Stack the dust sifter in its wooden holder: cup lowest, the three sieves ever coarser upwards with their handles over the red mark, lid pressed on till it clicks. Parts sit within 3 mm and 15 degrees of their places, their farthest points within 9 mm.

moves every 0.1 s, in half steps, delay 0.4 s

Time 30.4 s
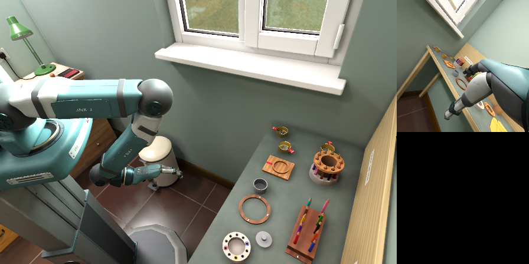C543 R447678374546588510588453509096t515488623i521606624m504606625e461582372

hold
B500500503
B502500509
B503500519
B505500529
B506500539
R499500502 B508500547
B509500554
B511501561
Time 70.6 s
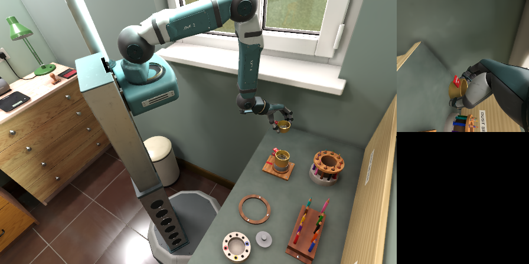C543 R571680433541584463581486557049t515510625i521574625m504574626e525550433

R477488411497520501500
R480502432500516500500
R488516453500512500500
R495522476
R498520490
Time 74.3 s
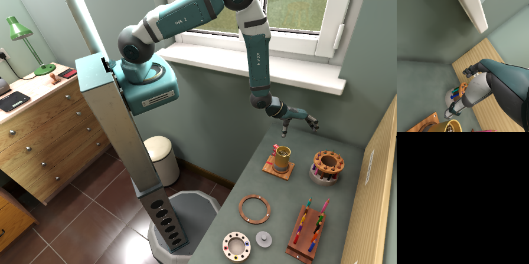C543 R579671414522597490598478498096t515489623i521604625m504605625e521538418

R496536494
R495524496
R491512496
R484506497
R479500497497500497500
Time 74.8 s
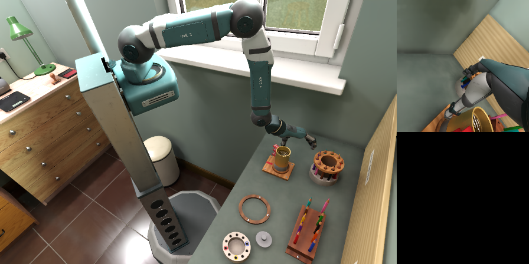C543 R579689410521598497596479483096t515489623i521604625m504605625e526557414

R475498497496500494500
R474498495496500494500
R474498490498502495500
R479498488498502495500
R484498491500502496500
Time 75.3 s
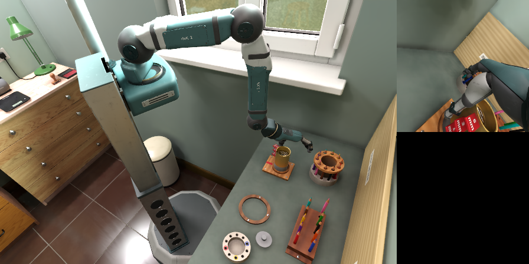C543 R575691409523597496596476484096t515489623i521604625m504605625e526559414

R492498494
hold
R504492506
R507482514500496500500
R505466513
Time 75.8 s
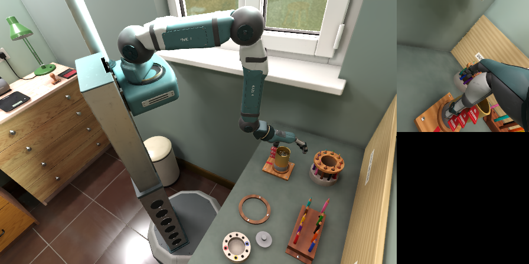C543 R570690407527596494594472482096t515489623i521604625m504605625e526560412

R502454510
R500444509500498500500
R501444507
R502452505
R502464505
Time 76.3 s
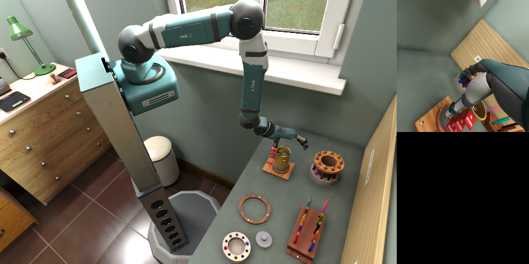C543 R571685409527596494595472484096t515489623i521604625m504605625e525556413

R501480503
R500494500500500500500
hold
hold
R499488497t500515501i500488501m500488500
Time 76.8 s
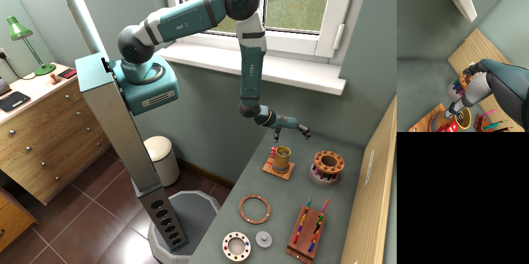C543 R571673410527596495595472485096t515489623i521604625m504605625e522543415

R495478491500502500500
R486480472501508498500t500514500i500488500m500488500
R477488448503514499500t500510500i500491499m500488500
R467498428502520496500t500513500i500490500m500488500
R461504415501524492500t500513500i500489500m500488500
R456508408501528487500t500501500i500497500m500496500
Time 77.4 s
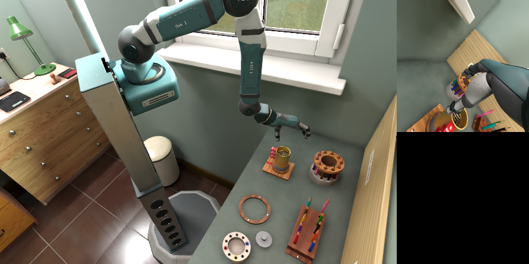C543 R571671409527596495595472484081t515500625i521594626m504596625e522540414

R453506404500528485500t500503500i500497500
R451506404499530482500t500502500i500495500m500495500
R451504404500530485500t500503500i500495500m500495500
R451504404502530490500t500503500i500495500m500495500
R451504404504528495500t500503500m500499500
